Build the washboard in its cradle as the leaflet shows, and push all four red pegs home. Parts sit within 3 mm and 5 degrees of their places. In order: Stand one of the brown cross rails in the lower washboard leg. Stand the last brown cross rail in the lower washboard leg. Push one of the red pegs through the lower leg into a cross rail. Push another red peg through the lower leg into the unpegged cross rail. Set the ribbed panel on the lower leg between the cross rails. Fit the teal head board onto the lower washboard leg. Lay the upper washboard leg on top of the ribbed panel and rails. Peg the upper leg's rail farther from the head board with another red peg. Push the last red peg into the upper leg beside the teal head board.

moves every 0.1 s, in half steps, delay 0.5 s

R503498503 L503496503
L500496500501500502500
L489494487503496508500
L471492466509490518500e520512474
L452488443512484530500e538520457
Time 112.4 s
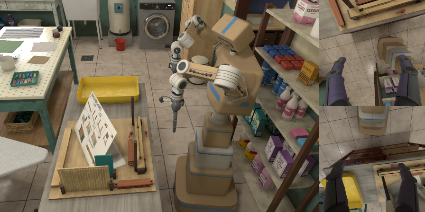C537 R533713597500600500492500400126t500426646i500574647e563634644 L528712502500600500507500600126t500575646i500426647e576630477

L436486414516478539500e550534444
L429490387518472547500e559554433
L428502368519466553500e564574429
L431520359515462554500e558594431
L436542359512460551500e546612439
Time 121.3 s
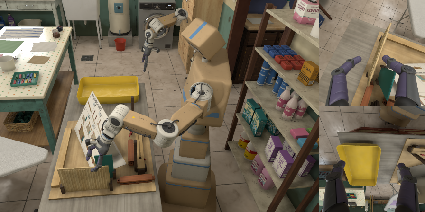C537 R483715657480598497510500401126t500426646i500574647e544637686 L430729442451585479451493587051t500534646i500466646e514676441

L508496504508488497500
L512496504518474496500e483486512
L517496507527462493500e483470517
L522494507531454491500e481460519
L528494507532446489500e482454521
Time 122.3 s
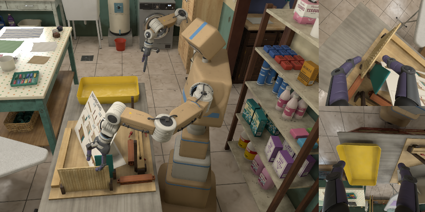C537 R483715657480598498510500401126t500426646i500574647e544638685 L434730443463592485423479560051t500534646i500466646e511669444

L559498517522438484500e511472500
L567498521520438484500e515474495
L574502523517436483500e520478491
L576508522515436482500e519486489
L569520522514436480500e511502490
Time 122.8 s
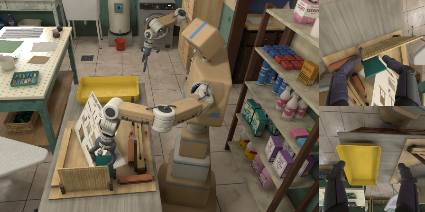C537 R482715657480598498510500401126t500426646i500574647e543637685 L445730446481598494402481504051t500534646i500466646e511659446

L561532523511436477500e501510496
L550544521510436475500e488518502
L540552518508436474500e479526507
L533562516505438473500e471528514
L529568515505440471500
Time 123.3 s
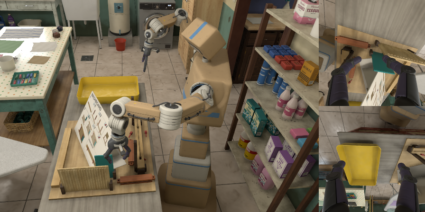C537 R483715657480598498510500401126t500426646i500574647e543637685 L463732452496600503415498447051t500534646i500466646e518656442

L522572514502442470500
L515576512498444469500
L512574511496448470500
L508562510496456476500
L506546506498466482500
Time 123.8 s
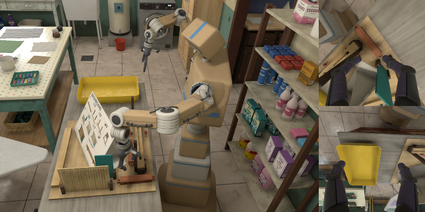C537 R482715657480598498510500401126t500426646i500574647e543637685 L473748457516598513460518410051t500534646i500466646e513662443

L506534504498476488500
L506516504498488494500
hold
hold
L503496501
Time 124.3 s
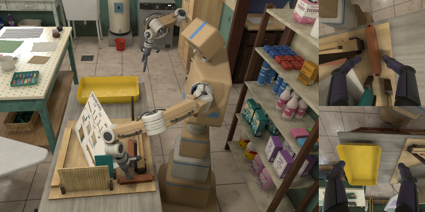C537 R482715657480598498510500401126t500426646i500574647e544637685 L476766460533592522508520402051t500534646i500466646e501675454

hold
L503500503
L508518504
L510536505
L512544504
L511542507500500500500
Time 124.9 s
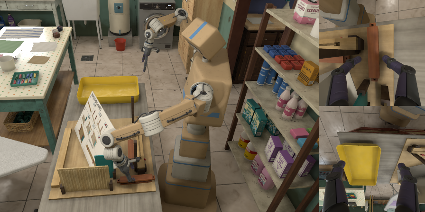C537 R483715657480598498510500401126t500426646i500574647e544637685 L476768460534591523513519403051t500534646i500466646e499677456

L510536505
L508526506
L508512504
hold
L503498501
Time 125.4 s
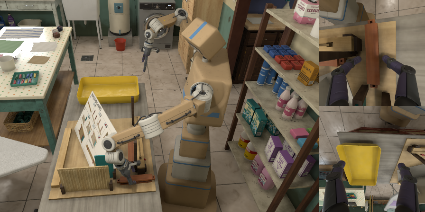C537 R483715657480598498510500401126t500426646i500574647e544637685 L478776461535591523513519403051t500534646i500466646e499682456

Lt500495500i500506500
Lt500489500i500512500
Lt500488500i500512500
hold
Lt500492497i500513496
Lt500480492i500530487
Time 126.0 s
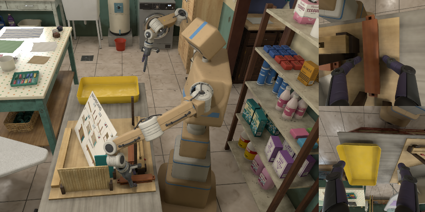C537 R483715657480598498510500401126t500426646i500574647e543637685 L478781461535591522513519403050t500534646i500466646e499686457

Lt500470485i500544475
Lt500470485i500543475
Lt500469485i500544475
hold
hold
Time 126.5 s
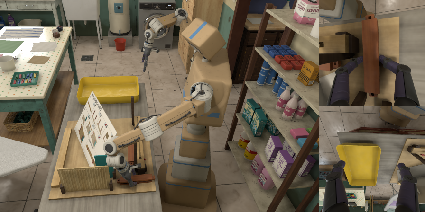C537 R483715657480598498510500401126t500426646i500574647e543637685 L478782461535591523513519403031t500524646i500476647e499686457

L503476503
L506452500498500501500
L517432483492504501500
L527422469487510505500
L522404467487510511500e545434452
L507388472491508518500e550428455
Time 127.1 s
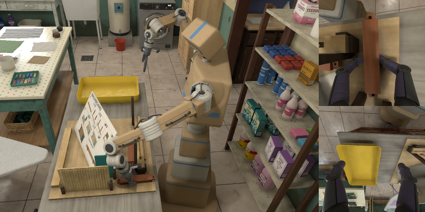C537 R482715657480598498510500401126t500426646i500574647e543637685 L478781461535591522513519403028t500522645i500478646e499685457

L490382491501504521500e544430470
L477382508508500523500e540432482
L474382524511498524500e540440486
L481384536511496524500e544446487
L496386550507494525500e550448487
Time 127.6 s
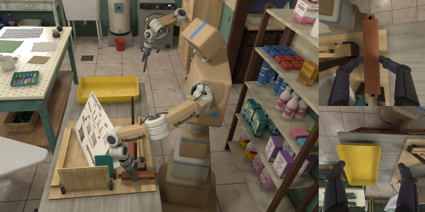C537 R483715657480598498510500401126t500426646i500574647e544637685 L481761455529595513507511401028t500522645i500478646e511669444

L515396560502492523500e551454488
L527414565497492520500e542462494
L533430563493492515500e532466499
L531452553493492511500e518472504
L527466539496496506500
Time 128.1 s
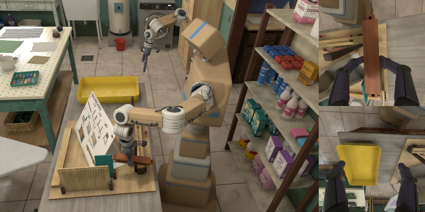C537 R482715657480598498510500401126t500426646i500574647e543637685 L475731460507598519504519402028t500522645i500478646e525653438

L516482522499498503500
L506492506
hold
hold
hold
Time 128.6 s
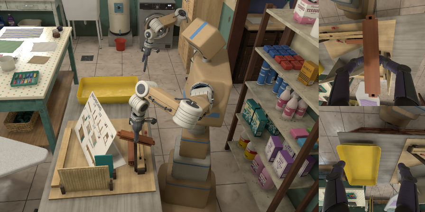C537 R483715657480598498510500401126t500426646i500574647e543637685 L481713474490599514509514401028t500522645i500478646e534646437

hold
L503498503
L501498504
hold
hold
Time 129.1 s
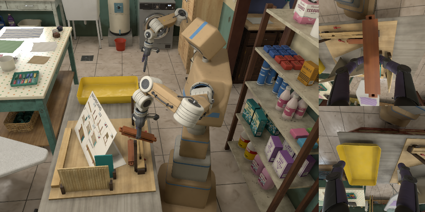C537 R483715657480598498510500401126t500426646i500574647e543637685 L482711476489599513509514401028t500522645i500478646e534646437

hold
B498498504
B491490514
B483479528
B475470541
B470463550
B468461553
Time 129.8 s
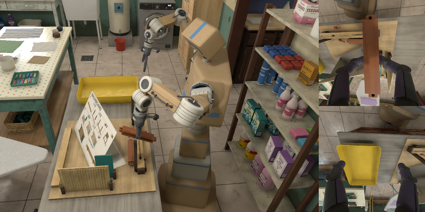C537 R482715657480598498510500401126t500426646i500574647e543637685 L482712476489599513509514401028t500522645i500478646e534646437

B468461554
B472467546
B478474535
B486484522
hold
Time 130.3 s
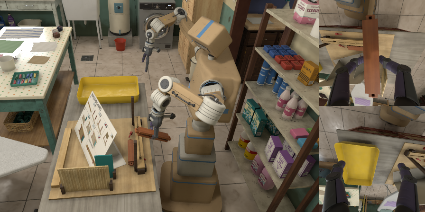C537 R485715656480598495524500403126t500426646i500574647e541637694 L509711477487598512522515404028t500522645i500478646e570646447

hold
hold
hold
hold
hold
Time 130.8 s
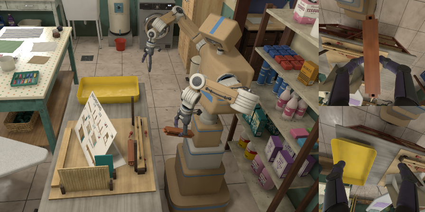C537 R487715656481598492536499407126t500426646i500574647e538637698 L533711482486599510535514407028t500522645i500478646e593645457

hold
hold
hold
hold
L485504518500500506500e485506499
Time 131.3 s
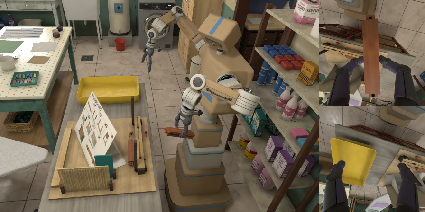C537 R487715655481598492536500407126t500426646i500574647e538637699 L533712481486599510535514407028t500522645i500478646e593646457

L466512537500500511500e473506501
L448520552499500515500e461506505
L435526563501500521500e453506510
L429530569500502525500e449506512
L425532575502504529500e440512515
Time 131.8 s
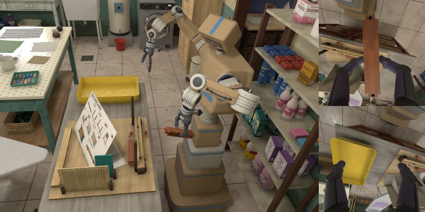C537 R487715655481598492536500407126t500426646i500574647e538637699 L533712481486598510535515407028t500522645i500478646e592646457

L423534578501504532500e436514518
L425534577501504534500e435512525
L426536579498508537500
L426538579498510541500
L430540580494510544500
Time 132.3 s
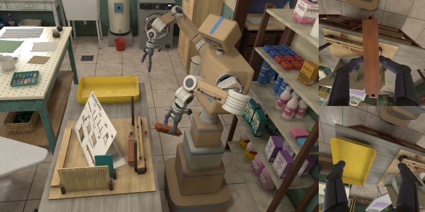C537 R487715655481598493536500407126t500426646i500574647e538637699 L515719495470595509531519407028t500522645i500478646e579648459

L437540581493512545500
L447540591489512546500e409548568
L458540597485510548500e404554589
L473538603482506545500
L484536605479506541500
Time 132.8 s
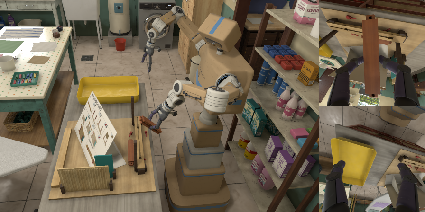C537 R487715655481598492536500407126t500426646i500574647e538637699 L496729513446583510520524405028t500522645i500478646e564651465

L493528602478504535500
L501520589483502529500e465634595
L505514568488502521500e496624556
L508512546491500516500e506596534
L507504521495500510500
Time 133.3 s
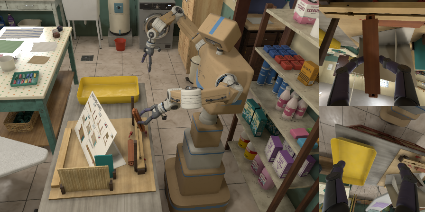C537 R487715655481598492536500407126t500426646i500574647e538637699 L480740539417555506502514401028t500522645i500478646e536667493

L507496508498500505500
hold
L506496500
hold
hold
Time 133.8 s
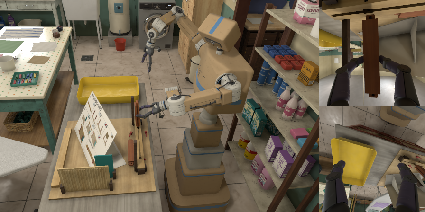C537 R487715656481598492536500407126t500426646i500574647e538637699 L479746557408539501499501400028t500522645i500478646e533694507

L508496497
L509494497
hold
hold
L506496498
hold
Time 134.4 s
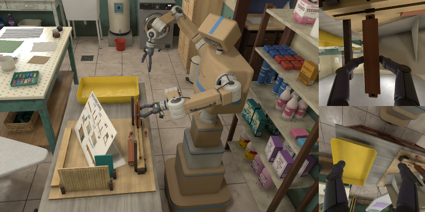C537 R487715656481598492536499407126t500426646i500574647e538637699 L479745557407538501499500400028t500522645i500478646e533695507

L506498500
L505506502
L505514502
L504512501
L504510499
L504510499
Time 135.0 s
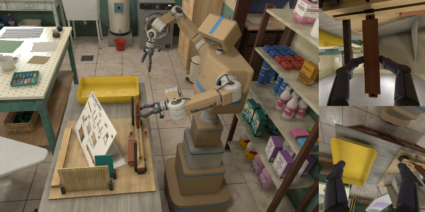C537 R487715656481598492536499407126t500426646i500574647e538637699 L479745557407538501499500400028t500522645i500478646e533696506

L506512500
L506514498
L504512499
L504506499
L506500498
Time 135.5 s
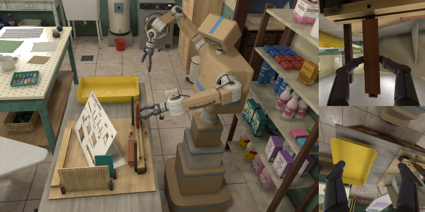C537 R487715656481598492536499407126t500426646i500574647e538637699 L479749557407537501499500400028t500522645i500478646e531692510

hold
hold
Lt500478491i500533485
Lt500493498i500511497
Lt500501500i500499500
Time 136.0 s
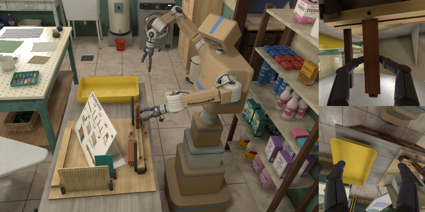C537 R487715656481598492536499407126t500426646i500574647e538637699 L479752557407537501499500400028t500522645i500478645e531690513

Lt500503500i500497500
Lt500505500i500495500
Lt500509500i500492500
Lt500507501
hold
L511496500
L532492501i500499501e516548462
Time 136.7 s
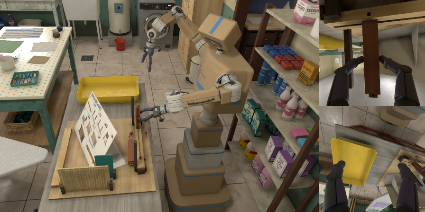C537 R487715656481598492536499407126t500426646i500574647e538637699 L479753557407537501499500400036t500526645i500474646e531690513

L550488493501500497500e534578435
L555490470501498491500e545578418
L548498449502498482500e549554417
L526512423504498469500e544510408
L500518404504498456500e528456405
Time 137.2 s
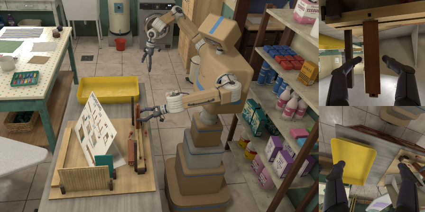C537 R487715656481598492536499407126t500426646i500574647e538637699 L482752558407538501499500400050t500533646i500467646e532695509

L469514399507496447500e517418416
L443508404509494440500e507414442
L429514406507494436500e495434479
L430522416503494437500
L445532428499496443500
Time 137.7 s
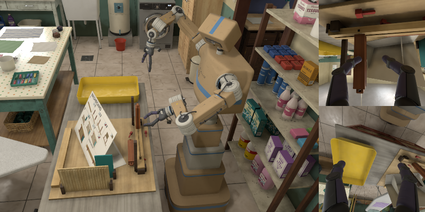C537 R487715656481598492536499407126t500426646i500574647e538637699 L490756542419558500501502400050t500533646i500467647e545704486

L462536439497496450500
L478530455496498463500
L486520467496498476500
L495508480
hold
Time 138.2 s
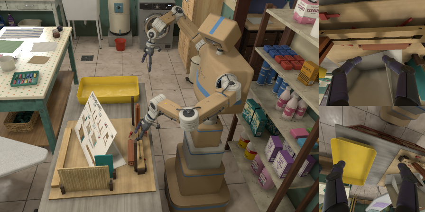C537 R487715655481598492536500407126t500426646i500574647e538637699 L474763518461592500509504400050t500533646i500467647e541689483

hold
hold
hold
hold
L503500501
